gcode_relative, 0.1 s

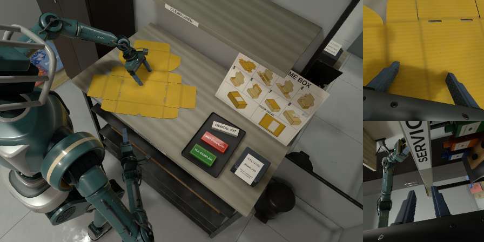R 315 -103 0, 60 80 -1, 1 -2 -100, 30. L 605 52 18, 16 -51 -84, -96 -29 0, 90. Base. Camera -31 -596 1095, 45 27 -85, 64 -76 9

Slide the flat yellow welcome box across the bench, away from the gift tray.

T2 G91 G1 X0.0 Y0.0 Z0.0 A0.0 B0.0 C0.0 S90.0
